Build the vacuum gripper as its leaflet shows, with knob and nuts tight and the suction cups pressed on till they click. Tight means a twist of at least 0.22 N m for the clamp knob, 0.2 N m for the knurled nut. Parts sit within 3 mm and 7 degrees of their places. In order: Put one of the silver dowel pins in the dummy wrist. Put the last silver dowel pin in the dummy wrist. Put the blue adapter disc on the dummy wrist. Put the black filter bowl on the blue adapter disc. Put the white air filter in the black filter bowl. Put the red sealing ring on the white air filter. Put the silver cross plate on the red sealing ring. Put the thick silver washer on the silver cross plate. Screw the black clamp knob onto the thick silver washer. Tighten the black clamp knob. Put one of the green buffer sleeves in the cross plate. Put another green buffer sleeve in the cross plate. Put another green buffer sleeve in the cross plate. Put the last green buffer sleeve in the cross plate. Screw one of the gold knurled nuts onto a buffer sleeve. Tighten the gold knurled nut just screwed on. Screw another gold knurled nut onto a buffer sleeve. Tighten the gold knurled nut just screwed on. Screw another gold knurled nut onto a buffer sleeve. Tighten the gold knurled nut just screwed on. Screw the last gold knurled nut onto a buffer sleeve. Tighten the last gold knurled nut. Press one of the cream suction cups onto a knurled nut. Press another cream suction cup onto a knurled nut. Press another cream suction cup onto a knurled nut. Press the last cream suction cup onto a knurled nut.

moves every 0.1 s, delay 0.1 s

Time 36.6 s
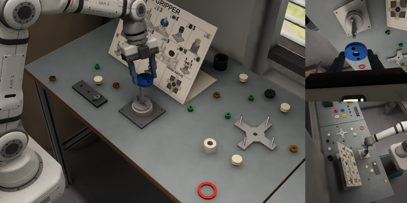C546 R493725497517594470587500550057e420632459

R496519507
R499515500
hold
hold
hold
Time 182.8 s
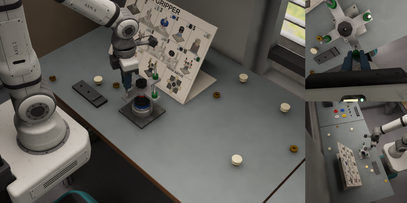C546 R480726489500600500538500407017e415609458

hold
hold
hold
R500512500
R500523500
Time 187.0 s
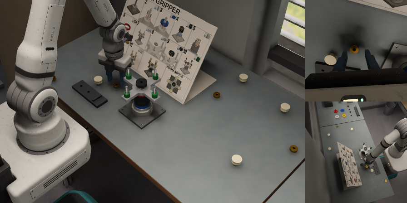C546 R467761531500600500589500454044e441620495

R498513505
R498515504
R499513501
R500508500
R500503500
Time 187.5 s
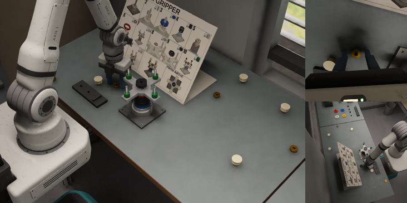C546 R466766532500600500589500454044e444624500

hold
R500499499500500499469
hold
R500500500500500500500
hold
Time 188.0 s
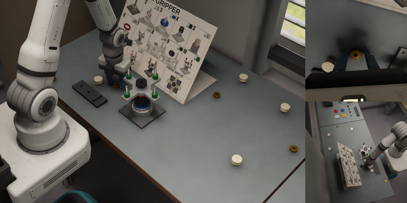C546 R466767532500600500589500454039e444624501

hold
hold
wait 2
R500495500
R500488500
R502478497500498500500
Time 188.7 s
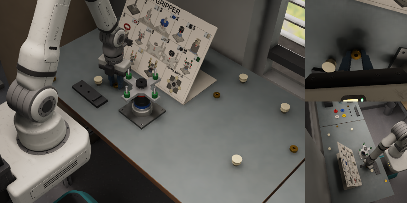C546 R466766532500600500589500454025e443623499

R504469493500496500500
R507460488500492500500
R510454485500490500500
R512452483500489500500
R512453482499488500500
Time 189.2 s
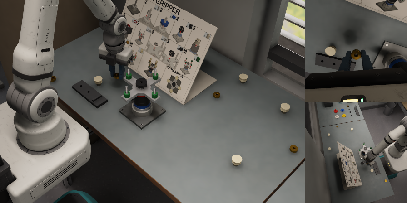C546 R470747527500600501593500465025e433614481

R512453482499488500500
R512452482500488500500
R513453481500487501500
R514458480499487500500
R514478481499487500500
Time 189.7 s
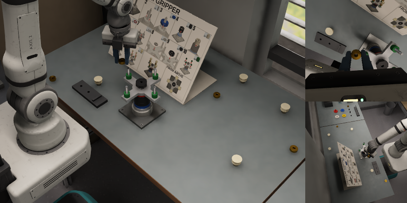C546 R476722517500600501599500486025e421609464

R512499483500489500500
R507515489500493500500
R503519496
R500513499
hold
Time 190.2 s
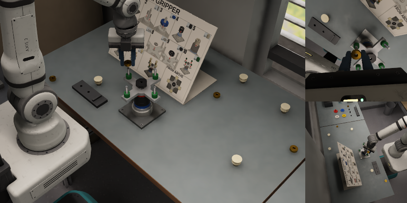C546 R480723511500600500600500500025e423610464

R500500500500500500500
hold
hold
hold
R500502501
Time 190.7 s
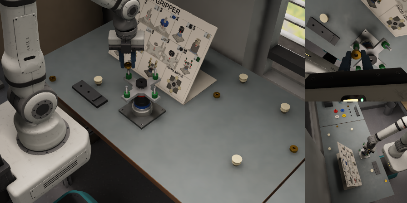C546 R480725511500600500600500500025e423610465

R501504501
R501506500
hold
hold
hold
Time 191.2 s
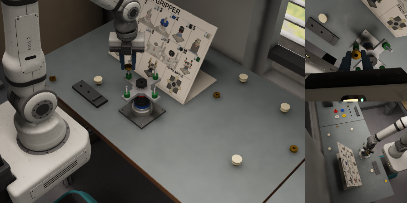C546 R480727511500600500600500500025e425610466

R500506500
R500513500
R500514500
R499510500
R499505500
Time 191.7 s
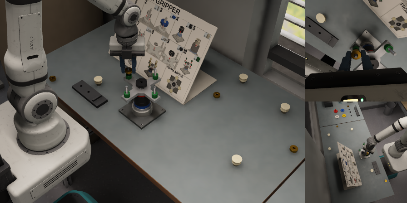C546 R480731512500600500600500500025e427610468

hold
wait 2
R500502500500503500500
R500502500500521500500
R500502500500540500500
R500502500500551500500
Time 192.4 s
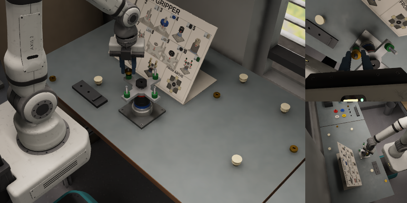C546 R480732512500600500598500481025e427610468

R500502500499553500500
R500502500499553500500
R500502500499553500500
R500502500500553500500
R500502500499553500500
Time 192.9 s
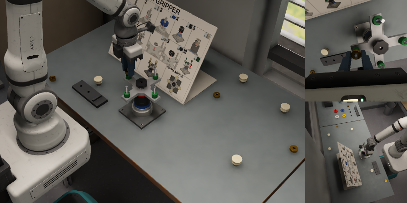C546 R480732512500600500543500410025e428610468

R500502500499553500500
R500502500499553500500
R500502499499553500500
R500502499499553500500
R500502499499553500500
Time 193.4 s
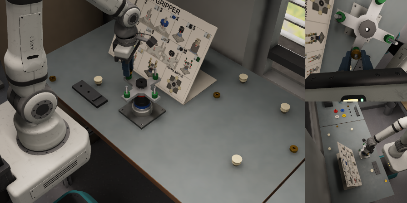C546 R480732512500600500460500408025e428610468

R500502499499553500500
R500502499499553500500
R500502499499553500500
R500502499499553500500
R500501499499553500500
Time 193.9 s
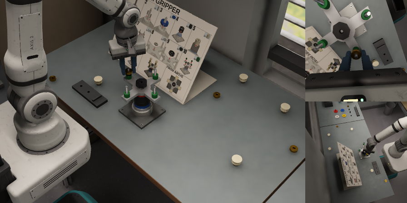C546 R480732512500600501402500478025e427610468

R500501499499553500500
R500501499499550500500
R500501499499533501500
hold
hold
